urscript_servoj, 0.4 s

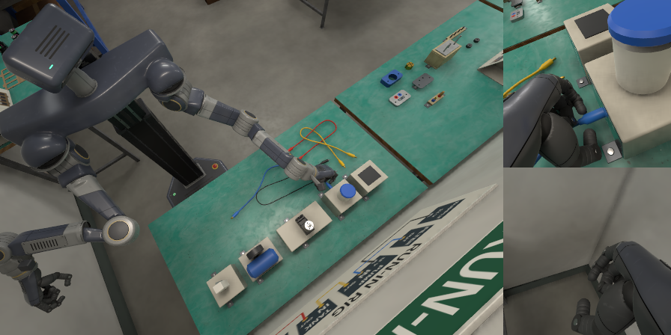R joints -1 74 75 115 -36 -107 -43, 399 -455 230, 26 27 -93, 71 -70 0, 15, tips 17 26 107, 17 68 108, 6 43 75, -10 41 66, -21 39 60. L joints 48 50 -51 56 1 -69 95, 612 522 36, 37 -1 -93, -3 -100 0, 10, tips 17 -29 107, 17 -66 107, 6 -43 70, -10 -41 63, -22 -40 56. Torso joints 578. Base. Camera 725 171 1004, -37 13 -92, 58 81 -11
servoj([-0.0164, 1.2829, 1.3007, 2.0099, -0.6332, -1.8612, -0.7555]) # right
rq_move(216) # right
set_thumb([0.017, 0.026, 0.107]) # right
set_index([0.017, 0.068, 0.108]) # right
set_middle([0.006, 0.043, 0.075]) # right
set_ring([-0.010, 0.041, 0.066]) # right
set_little([-0.021, 0.039, 0.060]) # right
servoj([0.8348, 0.8752, -0.8983, 0.9829, 0.0180, -1.2083, 1.6526]) # left
rq_move(228) # left
set_thumb([0.017, -0.029, 0.107]) # left
set_index([0.017, -0.066, 0.107]) # left
set_middle([0.006, -0.043, 0.070]) # left
set_ring([-0.010, -0.041, 0.063]) # left
set_little([-0.022, -0.040, 0.056]) # left
set_torso([0.578])
set_base([0.000, 0.000, 0.0000])

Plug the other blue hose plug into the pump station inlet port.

servoj([-0.0135, 1.2838, 1.3010, 2.0117, -0.6328, -1.8644, -0.7581]) # right
rq_move(217) # right
set_middle([0.006, 0.044, 0.074]) # right
servoj([0.8633, 0.8605, -0.8974, 1.0762, 0.0226, -1.2661, 1.6158]) # left
rq_move(216) # left
set_thumb([0.017, -0.026, 0.107]) # left
set_index([0.017, -0.068, 0.107]) # left
set_middle([0.006, -0.043, 0.074]) # left
set_ring([-0.010, -0.041, 0.066]) # left
set_little([-0.022, -0.040, 0.058]) # left
set_base([0.000, 0.000, 0.0019])
